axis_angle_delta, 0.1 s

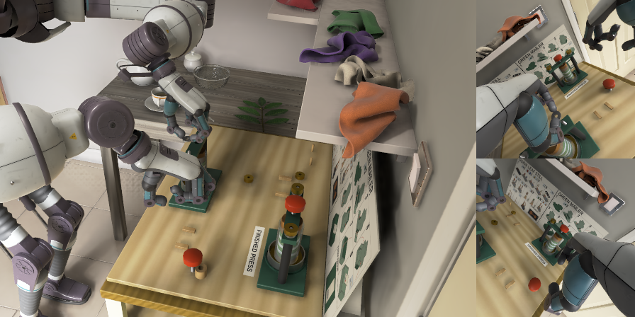R 687 -276 231, 2 1 -100, 93 37 2, 29, tips 24 24 134, 25 92 135, 8 54 93. L 625 -37 233, 3 0 -100, -99 14 -3, 7, tips 24 -38 134, 27 -74 136, 9 -55 79. Base. Camera 936 -907 841, -16 80 -58, 97 24 6

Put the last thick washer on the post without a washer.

right position: 0.0 0.0 0.0; thumb: 0.0 0.0 0.0; index: 0.0 0.0 0.0; middle: 0.0 0.0 0.0
left position: 0.2 0.1 -0.6; rotation: -0.82 -0.53 -0.21 0.1; gripper: 0.0; thumb: 0.1 -0.5 -0.2; index: 0.1 0.5 -0.2; middle: 0.0 0.0 0.0
base: 0.0 0.0 0.0
